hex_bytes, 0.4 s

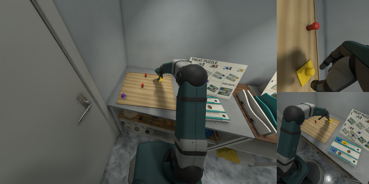R 216 592 710, 40 88 23, -51 0 86, 18, tips 15 24 124, 15 70 126, 6 43 74. Base. Camera 678, 0 76 65, 100 0 0

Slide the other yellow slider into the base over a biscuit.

81C8537FA7C37C07A2D03800800800800800800800800800800800800
